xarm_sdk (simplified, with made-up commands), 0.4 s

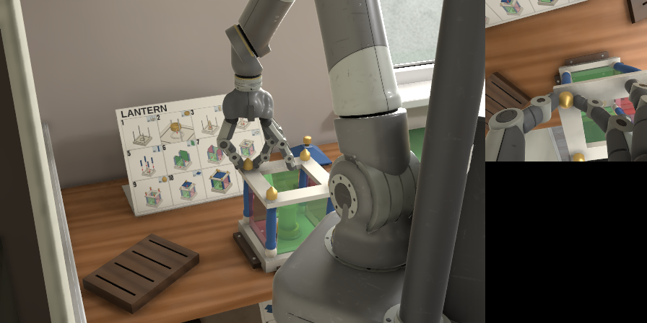R 445 -270 202, 0 0 -100, -80 -60 0, 18, tips 0 -22 176, 30 95 176, 0 19 178, -30 96 176. Base. Camera -166 780 793, 46 -77 -44, -86 -51 -1
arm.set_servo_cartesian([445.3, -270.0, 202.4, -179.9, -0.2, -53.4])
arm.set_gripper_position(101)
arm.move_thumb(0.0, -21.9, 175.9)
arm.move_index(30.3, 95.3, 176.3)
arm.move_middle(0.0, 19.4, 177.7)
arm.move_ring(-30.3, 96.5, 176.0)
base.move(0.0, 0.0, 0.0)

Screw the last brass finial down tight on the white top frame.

arm.set_servo_cartesian([443.5, -268.8, 202.8, -180.2, 0.1, -100.8])
arm.set_gripper_position(17)
arm.move_thumb(0.0, -8.3, 171.2)
arm.move_index(30.3, 94.9, 176.4)
arm.move_middle(0.0, 0.2, 170.2)
arm.move_ring(-30.3, 96.2, 176.1)
